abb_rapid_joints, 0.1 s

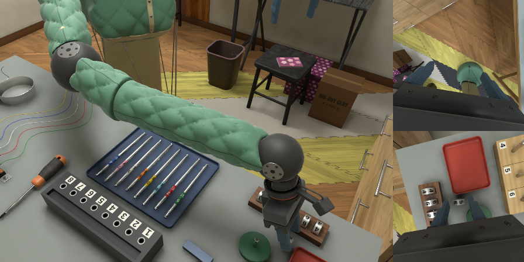R joints 80 2 -81 46 -110 68 9, 1072 124 48, 33 16 -93, 58 -81 7, 44. L joints 113 72 -97 126 -76 98 -126, 586 375 291, 0 0 -100, 0 -100 0, 110. Torso joints 603. Camera 1296 -182 669, -67 26 -70, 34 94 2
T_ROB_R: MoveAbsJ [80.1,2.4,-80.9,46.4,-110.2,68.4,8.6], vmax, fine, tool0;
T_ROB_R: g_MoveTo 43.9;
T_ROB_L: MoveAbsJ [113.5,72.4,-97.4,125.7,-75.9,97.9,-126.2], vmax, fine, tool0;
T_ROB_L: g_MoveTo 110.0;
Set_torso [603.4];

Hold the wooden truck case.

T_ROB_R: MoveAbsJ [79.0,3.7,-80.3,48.5,-111.3,65.7,14.5], vmax, fine, tool0;
